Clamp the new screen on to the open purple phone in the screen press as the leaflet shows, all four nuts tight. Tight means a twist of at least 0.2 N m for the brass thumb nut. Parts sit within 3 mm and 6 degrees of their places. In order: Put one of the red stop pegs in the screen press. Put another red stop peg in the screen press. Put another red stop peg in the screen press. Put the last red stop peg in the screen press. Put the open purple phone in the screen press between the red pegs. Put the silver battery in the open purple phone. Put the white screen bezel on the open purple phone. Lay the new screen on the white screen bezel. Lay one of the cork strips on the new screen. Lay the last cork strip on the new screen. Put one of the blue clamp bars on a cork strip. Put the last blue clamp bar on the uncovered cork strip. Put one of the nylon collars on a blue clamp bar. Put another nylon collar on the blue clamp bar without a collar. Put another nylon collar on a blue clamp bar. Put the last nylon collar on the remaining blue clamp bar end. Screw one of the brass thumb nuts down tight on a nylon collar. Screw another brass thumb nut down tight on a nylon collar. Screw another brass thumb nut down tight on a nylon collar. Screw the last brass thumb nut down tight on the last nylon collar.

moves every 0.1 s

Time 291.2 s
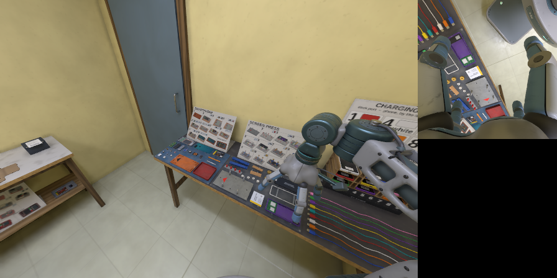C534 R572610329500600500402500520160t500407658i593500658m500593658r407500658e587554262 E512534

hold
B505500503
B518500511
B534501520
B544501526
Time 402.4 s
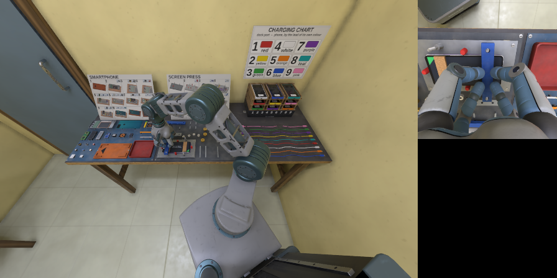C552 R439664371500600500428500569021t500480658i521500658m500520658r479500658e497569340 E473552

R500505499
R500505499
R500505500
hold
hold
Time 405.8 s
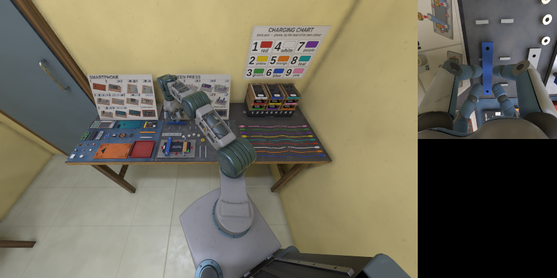C552 R443665425500600499427500431033t500474657i526500657m500526657r474500657e487593369 E473552

hold
hold
R500506500
R499512499
R499516499
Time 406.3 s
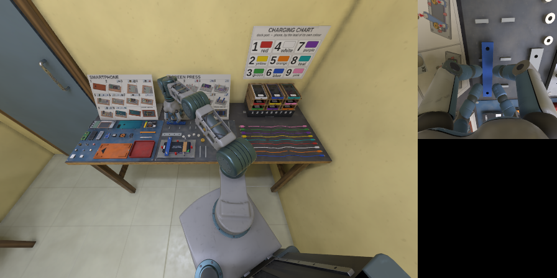C552 R442668425500600500427500432033t500474657i526500657m500526657r474500657e487594369 E473552

R499514500
R500508500
R500503500
hold
hold
Rt500505500i495500500m500495500r505500500
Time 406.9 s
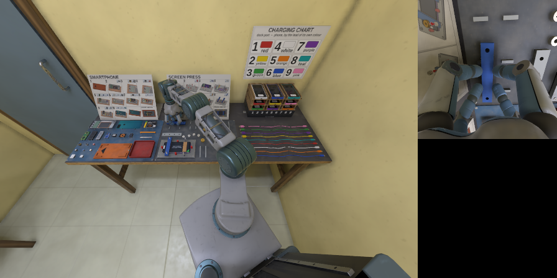C552 R442672425500600500427500432033t500474657i526500657m500526657r474500657e486595369 E473552

hold
Rt500505500m500495500
Rt500505500i495500500m500495500r505500500
Rt500505500i495500500m500495500r505500500
Rt500501500i498500500m500495500r505500500
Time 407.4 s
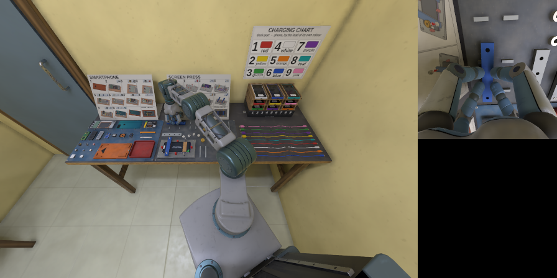C551 R442671425500600500427500432022t500480658i521500658m500521658r480500658e486595369 E473552

Rt500504498i495500497m500494497r505500497
Rt500508496i489500494m500488494r511500494
Rt500511494i484500492m500484491r516500491
Ri484500492
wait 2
R501497499500501500500
R501489498
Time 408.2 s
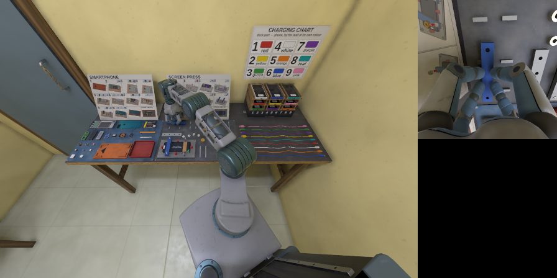C552 R442671425500600500427500432022t500480658i521500658m500521658r480500658e487595369 E473552

R504478491500508500500
R509469478500519500500
R514470465500529500500e525466476
R518478455500536500500e530466470
R520488450499540500500
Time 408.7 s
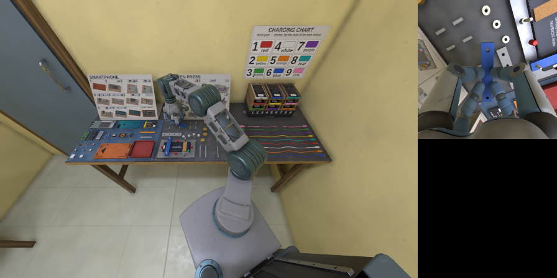C552 R449658409500600501404500472021t500480658i521500658m500521658r480500658e496580359 E473552

R520494448499542500500
R520498448499542500500
R520499448499542500500
R520499450499541500500
R519500452499540500500e524484471
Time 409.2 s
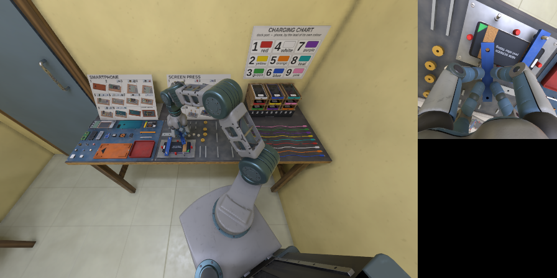C551 R458657385500600501408499540021t500480658i521500658m500521658r480500658e511566341 E473552

R516502460498533500500
R511504473498522500500
R505505486499512500500
R501503494
R501500498
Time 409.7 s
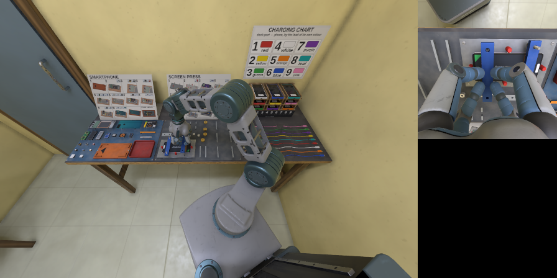C551 R463658372500600501428499570021t500480658i521500658m500521658r480500658e517562334 E473552

R500499500499500500500
hold
R500500500
hold
R500501500
R500503500
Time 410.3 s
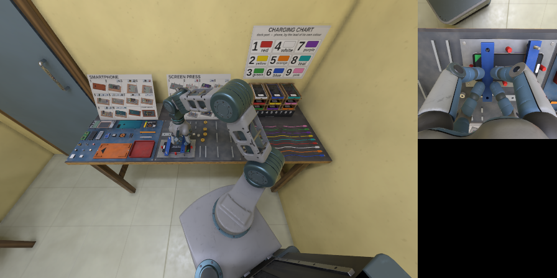C552 R463659372500600500428500570021t500480658i521500658m500521658r480500658e516562334 E473552

R500504500
R500505500
R500505500
R500505500
R500505500
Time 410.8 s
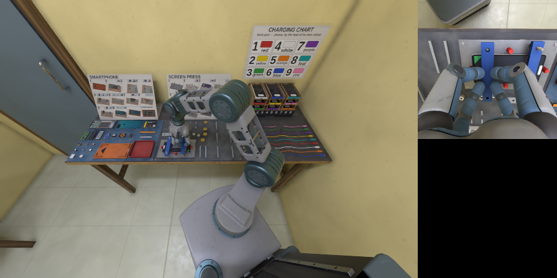C552 R463661372500600500428500570021t500480658i521500658m500521658r480500658e516563335 E473552

R500505500
R500505500
R500505500
R500505500
R500505500
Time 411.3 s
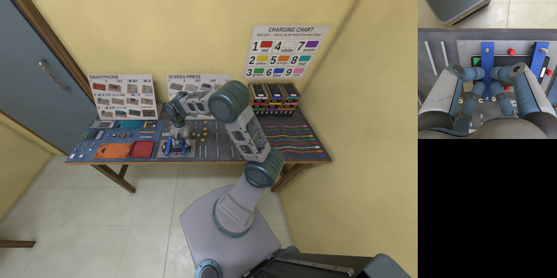C552 R463664372500600500428500570021t500480658i521500658m500520658r480500658e515564335 E473552

R500505499
R500504499
R500502500
hold
hold
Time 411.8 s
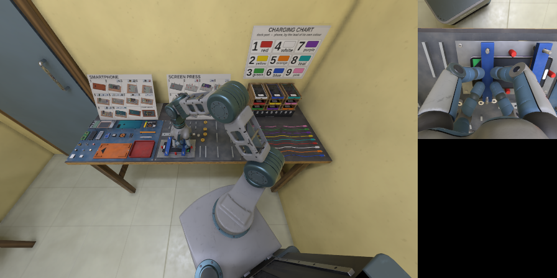C552 R463666372500600500428500570021t500480658i521500658m500521658r480500658e514564336 E473552

hold
Rt500510496i486500493m500485493r514500493
Rt500504498i493500496m500492496r507500496
Rt500498499i500500499m500501498r499500499
Rt500496500i503500500m500504500r496500500
Rt500496500i504500500m500504500r496500500
hold
Ri501500500m500501500r499500500
hold
